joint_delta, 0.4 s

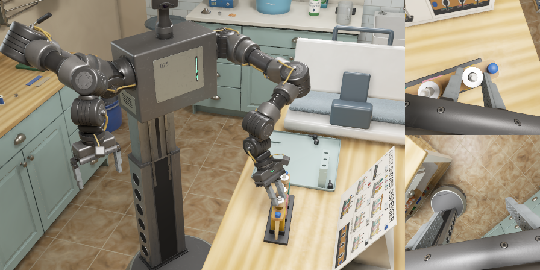R joints -19 132 16 113 -65 32 134, 417 -477 408, 0 0 -100, 0 -100 0, 110. L joints 87 6 -109 91 -72 -33 3, 597 75 152, 50 7 -86, 14 -99 0, 32. Torso joints 929. Base. Camera 1488 -884 1230, -69 50 -53, 60 80 -3

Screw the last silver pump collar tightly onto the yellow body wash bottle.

R498501500497500501498500 L502557490548602493322490 B500500500
